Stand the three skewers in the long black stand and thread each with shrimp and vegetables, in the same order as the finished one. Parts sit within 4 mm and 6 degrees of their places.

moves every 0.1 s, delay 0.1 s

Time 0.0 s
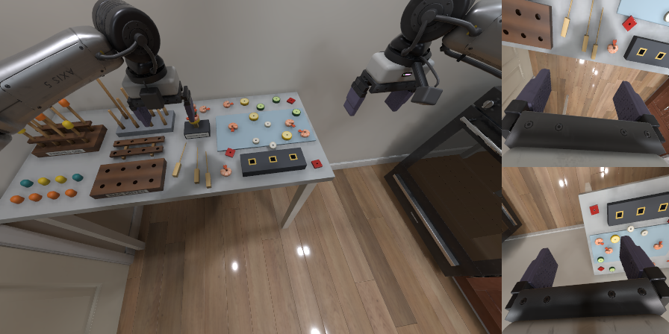C557 R568573339500600500401500484094e622540279 L449579336500600499599500516094e399546272 E492557

hold
R500499500 L500499500
R500496500e500496500 L500497500e500497500
R500492500e500492500 L500493500e500493500
R500489500e500489500 L500489500e500489500
R500487500e500486500 L500486500e500486500
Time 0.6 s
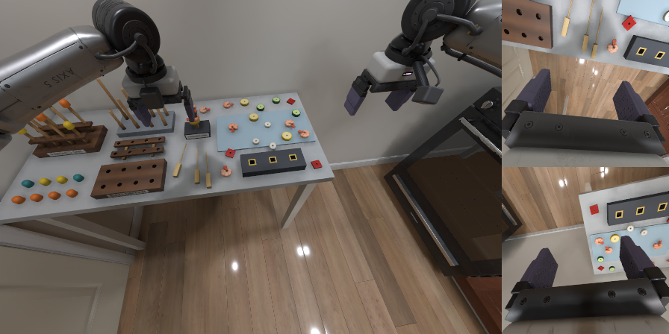C557 R568572339500600500401500484094e622539279 L449579336500600499599500516094e399545272 E492557

R500483500e500482500 L500483500e500482500
R500479500e500480500 L500479501e500479500
R500476500e499478500 L500476501e500478500
R500474500e499477500 L500473500e501477500
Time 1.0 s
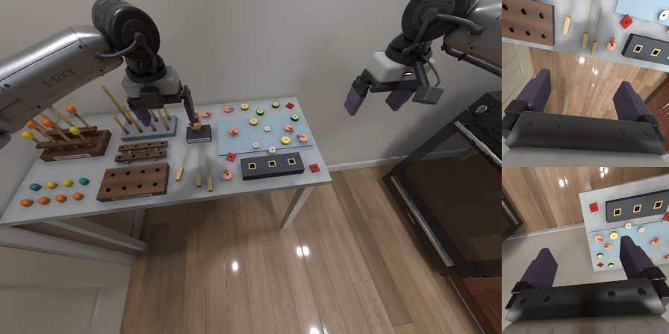C557 R570570336500600500401500485094e623537275 L451577334500600499599500515094e400544271 E492557

R500476500e499478500 L500477500e500478500
R500478500e500479501 L500479500e500479500
R500479500e500479500 L500478499e500478500
R500480500e500479500 L500479500e500479500
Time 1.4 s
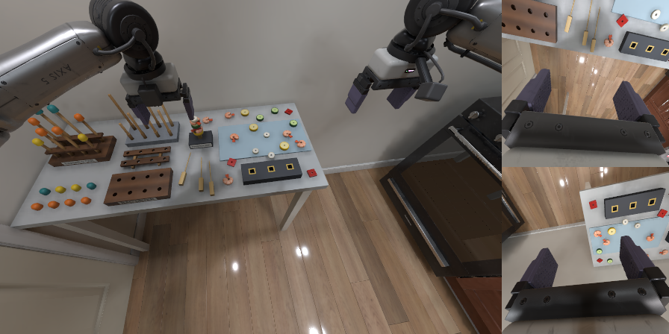C557 R567564341500600500401500485094e621533280 L449572339500600499599500515094e398539276 E492557

R500480500e500479500 L500480500e500479500
R500479500e500479500 L500480500e500479500
R500478500e500479500 L500478500e500479500
R500479500e500479500 L500479500e500479500
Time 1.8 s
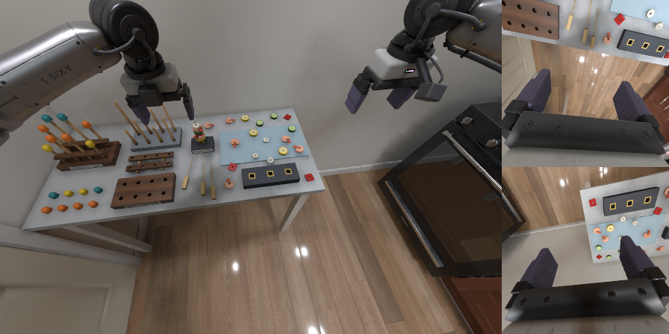C557 R571569336500600500401500485094e624537276 L453575335500600499599500514094e402543272 E492557

R500479500e500479500 L500478500e500479500
R500479500e500479500 L500479500e500479500
R500480500e500479500 L500480500e500479500
R500480500e500479500 L500481500e500479500
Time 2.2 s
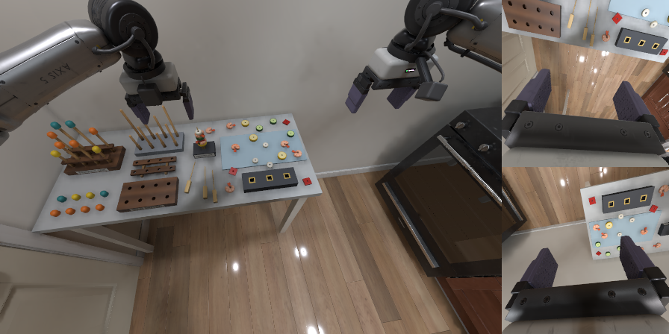C557 R569569335500600500401500485094e622537275 L450576334500600499599500515094e400543271 E492557

R500480500e500480500 L500480500e500480500
R500480500e500480500 L500480500e500480500
R500480500e500480500 L500480500e500480500
R500480500e500480500 L500480500e500480500
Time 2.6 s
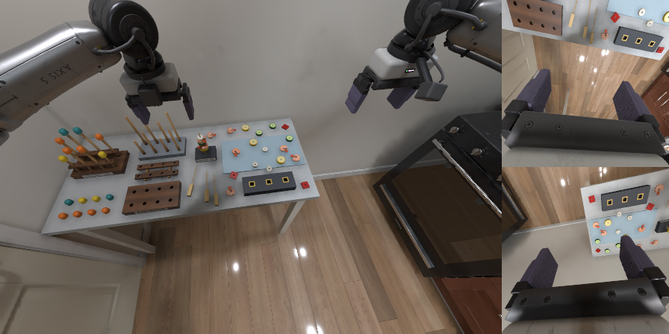C557 R571569338500600500401500484094e624537278 L452576335500600499599500515094e402544272 E492557

R500480500e500480500 L500480500e500480500
R500481500e500480500 L500480500e500480500
R500481500e500480500 L500480500e500480500
R500480500e500481501 L500481500e500480500
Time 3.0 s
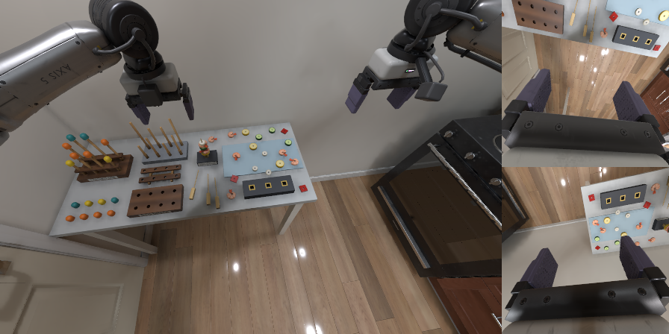C557 R571568335500600500401500485094e625536275 L453575333500600499599500515094e402542270 E492557

R500479500e500480501 L500480500e500480500
R500478500e500478500 L500478500e500479500
R500479500e500478500 L500479500e500479500
R500479500e500479500 L500479500e500479500
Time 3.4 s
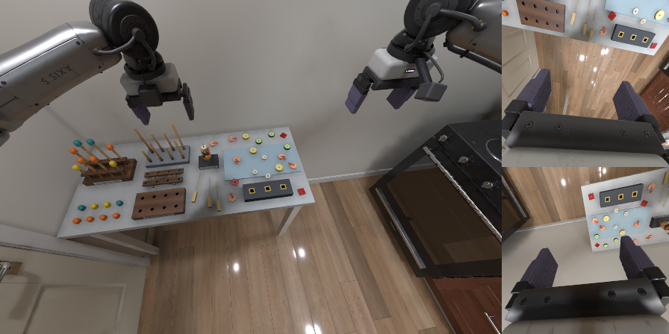C557 R571567338500600500401500484094e625535278 L452574335500600499599500515094e402541272 E492557

R500480500e500480500 L500480500e500479500
R500480500e500479500 L500479500e500479500
R500479500e500479500 L500479500e500479500
R500478500e500479500 L500478500e500479500
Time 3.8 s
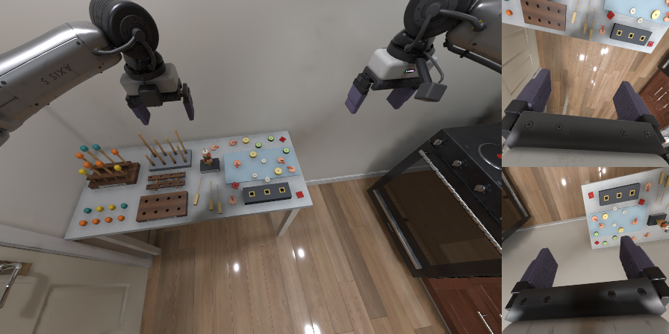C557 R569569336500600500401500485094e622537276 L450576334500600499599500515094e399544271 E492557

R500479500e500479500 L500479500e500479500
R500479500e500479500 L500479500e500479500
R500480500e500479500 L500480500e500480500
R500479500e500479500 L500479500e500479500
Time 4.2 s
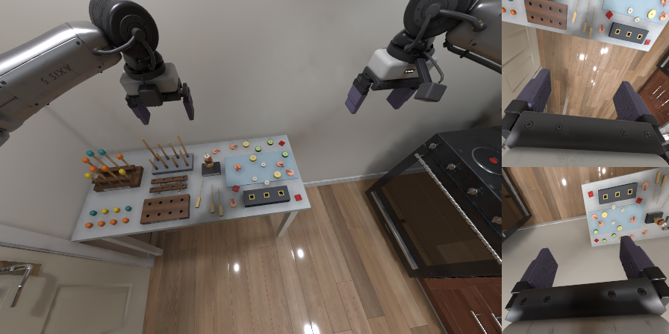C557 R571568337500600500401500485094e625536277 L453575336500600499599500514094e402543273 E492557

R499480500e500479500 L500480500e500479500
R499483500e500480500 L500483500e499481500
R500487500e501483500 L500487500e499484500
R501490500e501488500 L500490500e499488500
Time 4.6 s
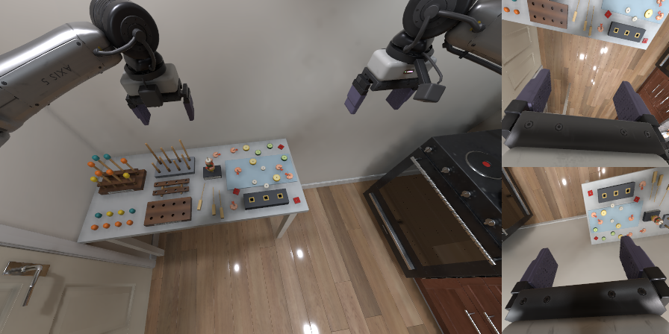C557 R573572336500600500401500485094e626539275 L455579334500600499599500515094e404545271 E492557

R500493500e500493500 L500493500e499493500
Le500497500
R500498500
hold
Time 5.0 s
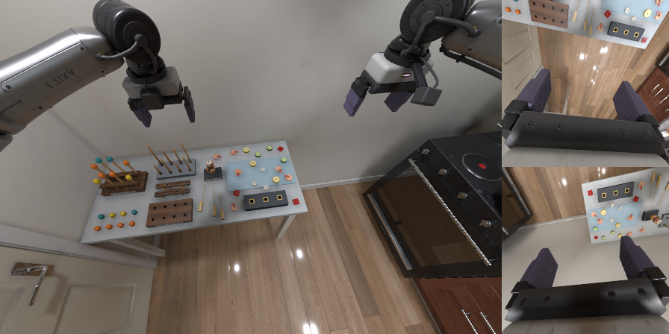C557 R571571337500600500401500486094e625538277 L453578336500600499599500514094e402545273 E492557

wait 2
E499501
E484509
E457523
E430537
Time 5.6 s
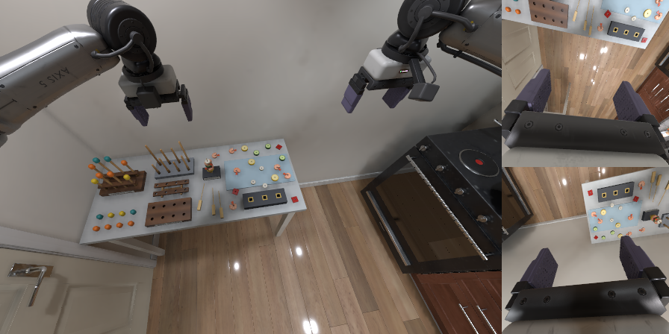C557 R570571338500600500401500484094e624538278 L452578335500600499599500515094e401544272 E490558

E419543
E431536
hold
hold
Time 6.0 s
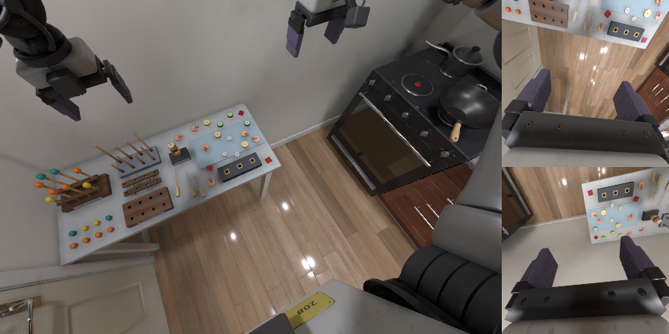C566 R537569359500600500410500455094e606536318 L424576321500600499590500544094e395542245 E472568

hold
hold
hold
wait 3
R499502499
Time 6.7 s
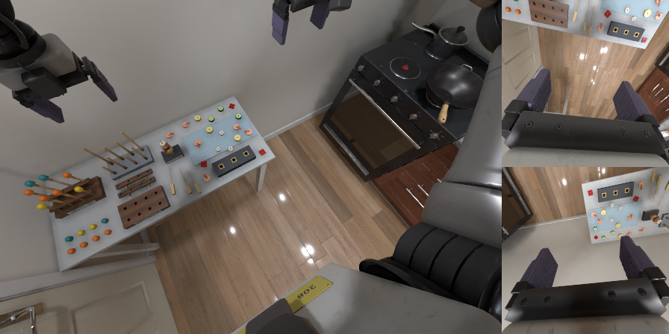C568 R530566357500600500413500451094e601533319 L420573312500600499587500549094e395539236 E470569

R497505499499500501500
R494509498498500502500
R492512496497500502500
R489517494496500502500
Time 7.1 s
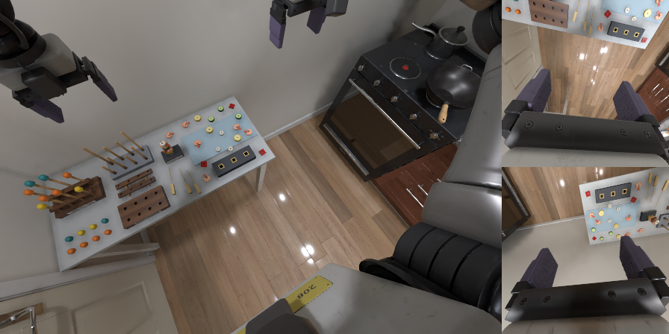C568 R528568356499600499413498451094e601534320 L420573312500600499587500549094e395539236 E470569

R487520493496500503500
R485524492495500504500
R483527490493501505500
R482531487492501505500
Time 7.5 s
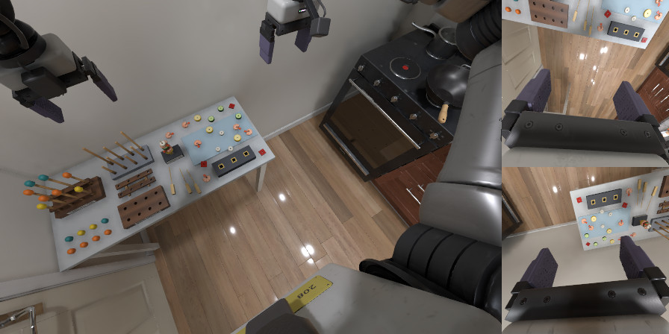C568 R522578353493599491413490451094e599537322 L420573312500600499587500549094e395539236 E470569

R481533484492502506500
R479535481490502507500
R478537478489503507500
R478539475488504507500
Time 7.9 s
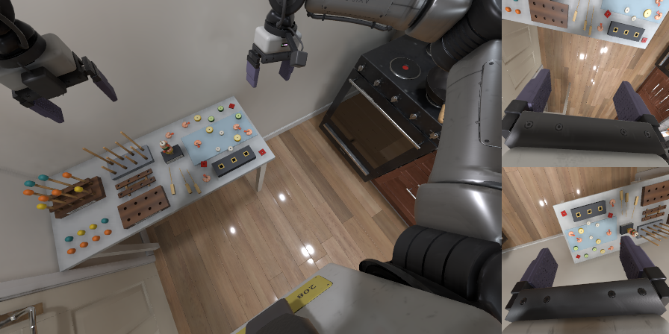C568 R513592346484596478414476456094e597545325 L420573312500600499587500549094e395539236 E470569

R478540471487505507500
R478540468485506507500
R478540465484507507500e496535504
R479539462483508506500
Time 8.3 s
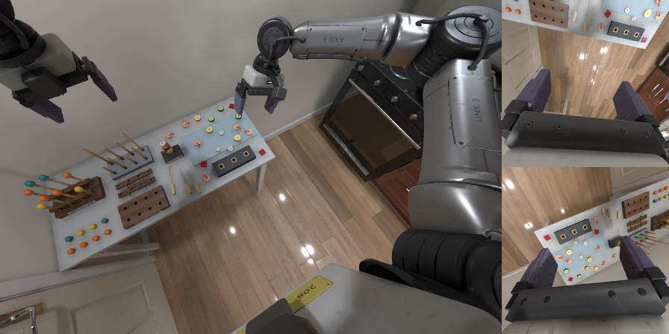C568 R504609333473588461414460469094e594556327 L420572312500600499587500549094e395539236 E470569

R480538459481509506500
R481536457480510506500
R482535455479512505500
R484532454478513504500
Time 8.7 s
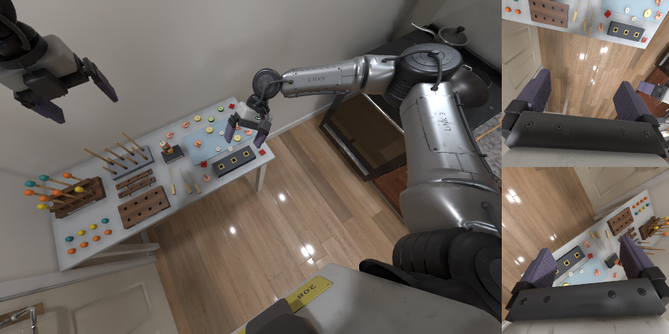C569 R494627319459572443415447494094e592573333 L419575315500600499587500550094e395541238 E470569

R485530454477515502500e502542492
R487527453476516501500e503545489
R489525453475516500500
R491523455475517499500
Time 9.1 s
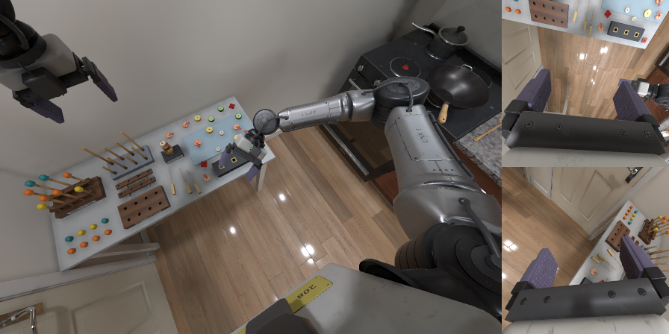C568 R489636298445552434419448527094e593588325 L420573312500600499587500549094e395539236 E470569

R491521456475518497500
R492519459475519496500e508540479
R493519462476520495500e509541476
R493519465478521495500e509539474
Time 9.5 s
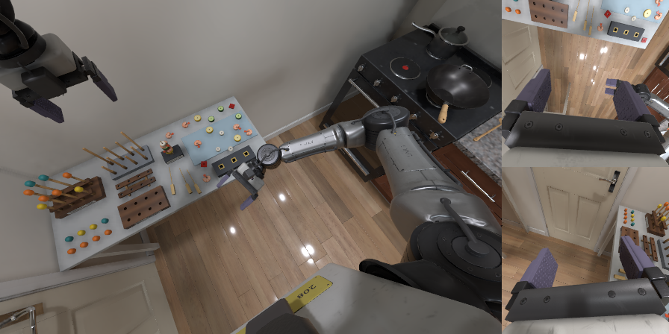C568 R485646278427527437432471567094e595605318 L420573312500600499587500549094e395539236 E470569

R491519469480523495500e508538472
R491519474482524495500e507537469
R492520478485525494500e507536466
R494520483487526494500e507534463
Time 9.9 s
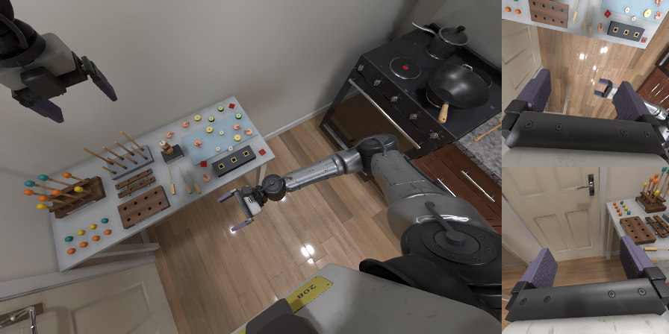C568 R481653266412518455454495589094e598621306 L420572312500600499587500549094e395539236 E470569

R496518486488528494500e507532461
R500519489489528493500e507530460
R504518491489529493500e508527458
R510518494490529492500e509524457
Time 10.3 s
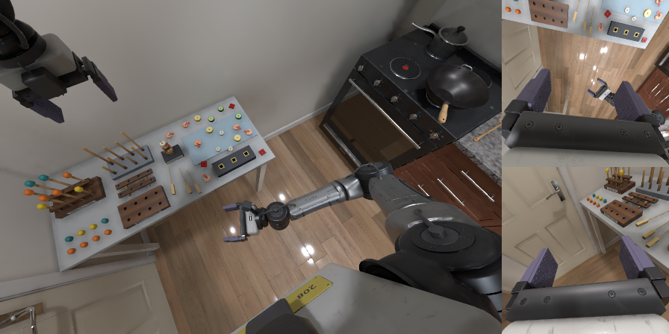C568 R480662259403523493497518598094e601635290 L420573312500600499587500549094e395539236 E470569

R515518494490528491500e510520455
R519518493490528490500e510517455
R523517493490527490500
R527516492490527489500
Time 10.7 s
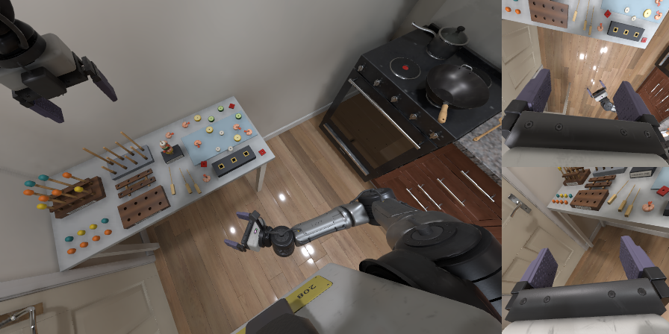C568 R487670256411537528540530587094e605644271 L420573312500600499587500549094e395539236 E470569

R531516491491526488500
R533514489491525488500
R534512489492523489500
R535511487492522489500
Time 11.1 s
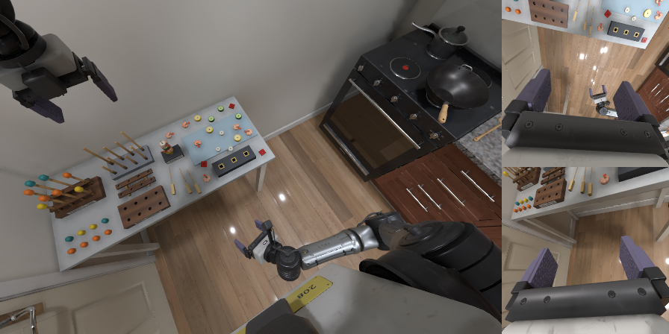C568 R498676253431554549570531565094e609647253 L420573312500600499587500549094e395539236 E470569

R536510486493521488500
R535507485493520488500
R534505485494518489500
R532504485495516489500
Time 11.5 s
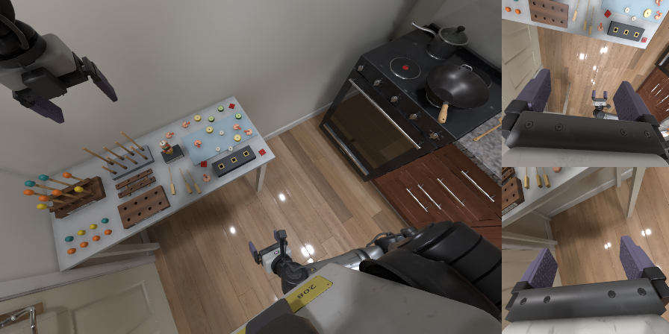C568 R515680246462571560592522533094e612647237 L420573312500600499587500549094e395539236 E470569

R530503485495514490500
R526501486496513491500
R524500487497512491500
R520499489497510492500
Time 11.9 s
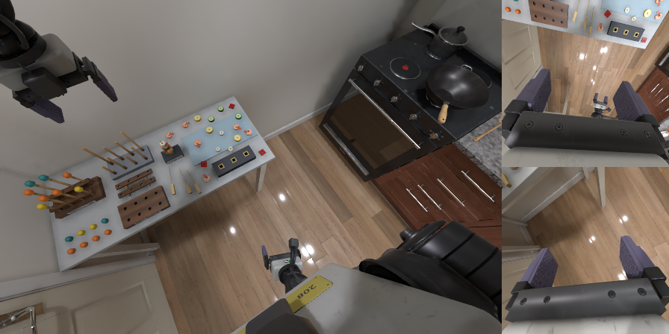C568 R526681240482578560598511514094e615644226 L420573312500600499587500549094e395539236 E470569

R517499490497508494500
R514499492498506495500
R510499494499504496500
R506499496499503498500
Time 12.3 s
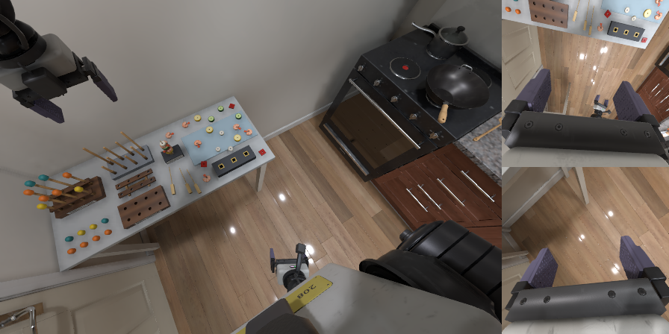C568 R535681236499582558600501501094e616642219 L420573312500600499587500549094e395539236 E470569

hold
hold
hold
B503500502
B509500507
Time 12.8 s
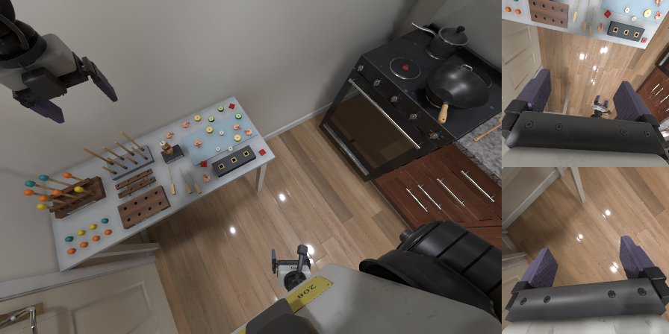C568 R535680235500582557600500499094e616642218 L420573312500600499587500549094e395539236 E470569

R500500501 B519500514
B529499522
B538499528
B547498534
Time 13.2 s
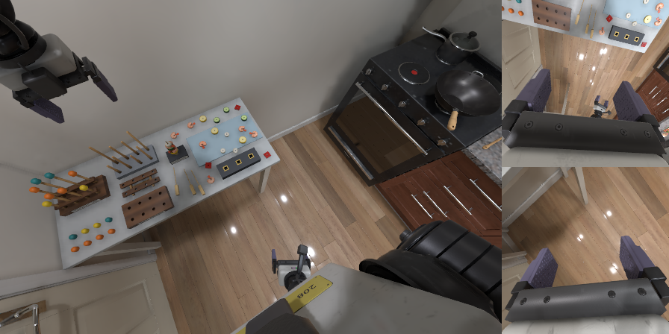C569 R533678237499582557600500501094e614640222 L415571312500600499586500551094e392537234 E470569

B554496540
R500500502 B560494544
B564492547
B566490549
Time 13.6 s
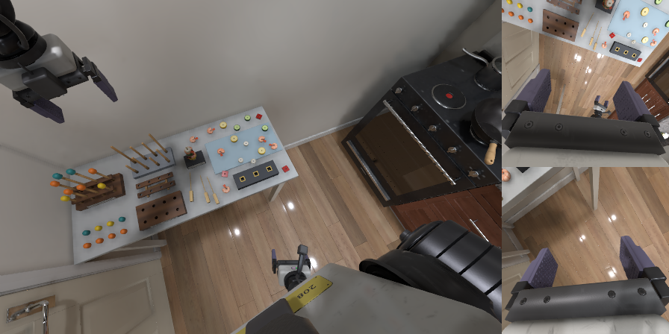C568 R532684242499582557600500501094e614645227 L415576316500600499586500551094e391543239 E470569

B568487551
B568484551
B566482550
B562480548
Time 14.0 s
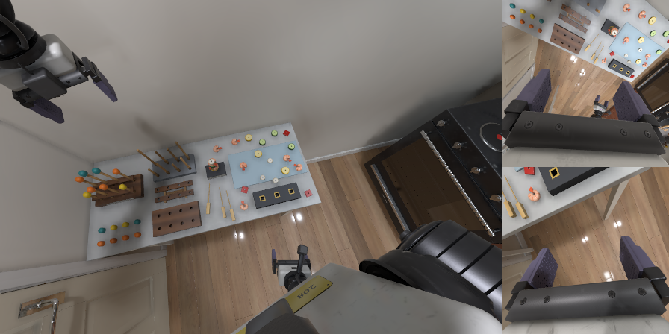C569 R531679242499582557600500502094e613641227 L413572315500600500585500552094e390538238 E470569

B557479545
B552479541
B545481536
B537483530
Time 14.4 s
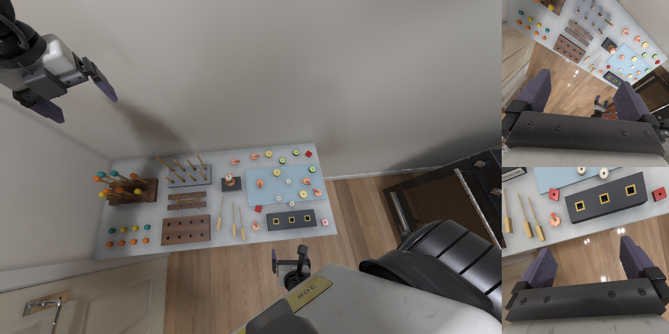C568 R534681242499582557600500502094e615643227 L416574315500600499586500552094e393540238 E470569

B528485524
B520489517
B512494510
L499500499
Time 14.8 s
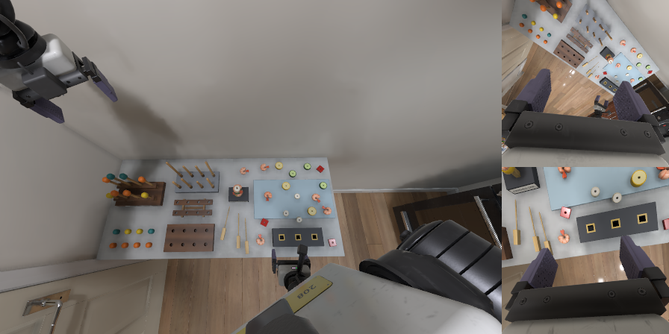C568 R535681238500582557600500500094e616642222 L419573315500600499587500550094e394540238 E470569

hold
hold
hold
hold
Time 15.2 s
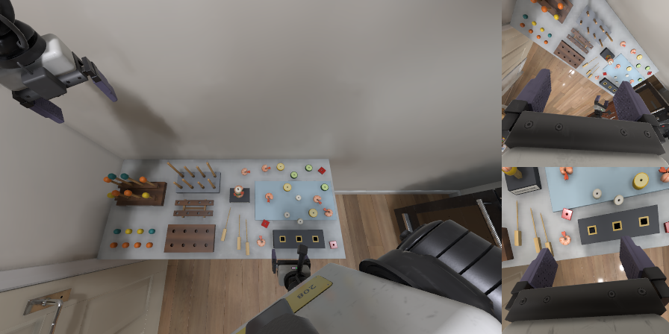C568 R533680239500582557600500500094e614641224 L416572315500600499586500550094e392538238 E470569

R495505501497500500460
R489510502493500500460
R482516503488499500460
R478521503485499500500
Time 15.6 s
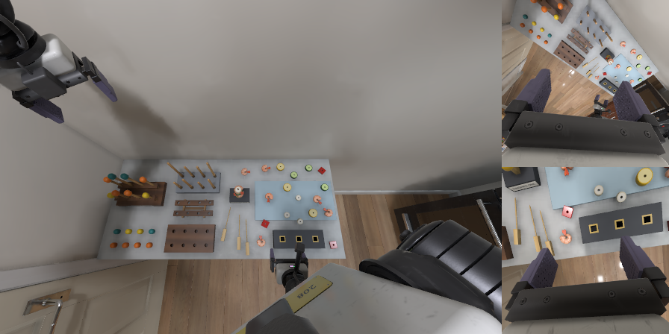C568 R531682240500585553600500500094e612642224 L416572315500600499586500550094e392538238 E470569

R474523504483499500460
R474524504482499500460
R474524504482499500460
R474524504483499500465
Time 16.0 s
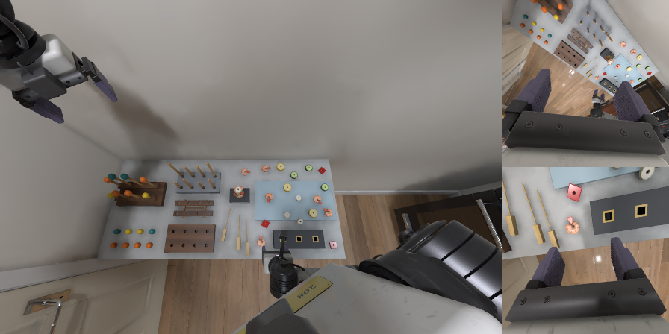C568 R521691241499595532600500502065e603648227 L416572315500600499586500550094e392538238 E470569

R473524504483498500500
R474524505482498500500
R474524505482499499500
R474524504483499499500
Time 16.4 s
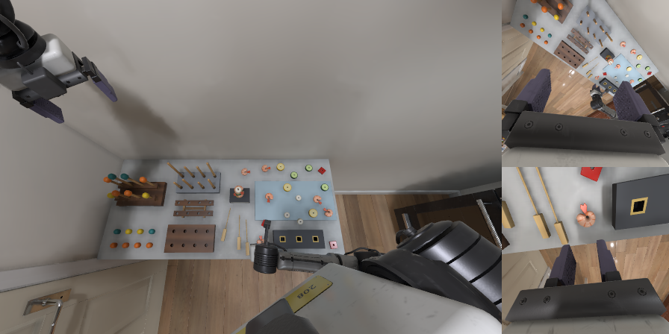C568 R509702243500600507600500504030e591653231 L416572315500600499586500550094e392538238 E470569

R475523503483499500500
R477521504484499500500
R481517503487499499500
R486512502491500499500
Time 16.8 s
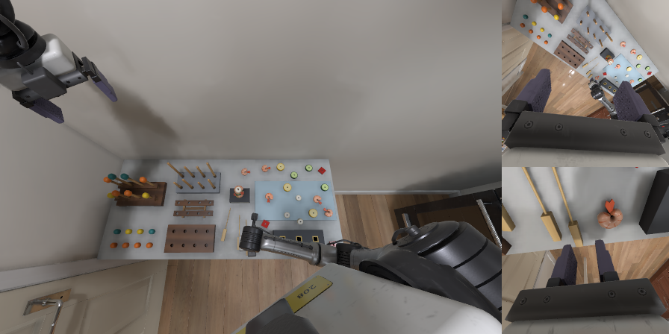C568 R499712245501598482600500506030e578656236 L416572315500600499586500550094e392538238 E470569

R494506501496500500500
hold
hold
R500500500
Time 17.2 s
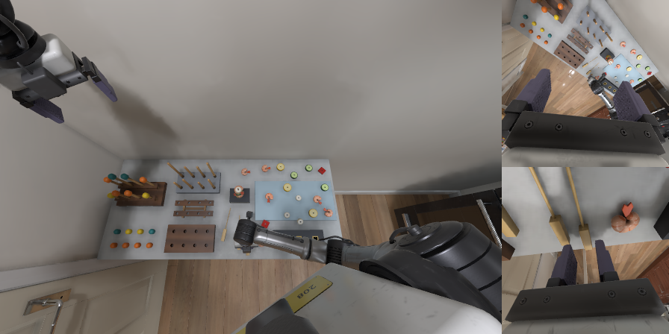C568 R495715245502597474600500506030e573657238 L416572315500600499586500550094e392538238 E470569

R500502500
R500508500e498500497
R500515500e496500497
R501519499
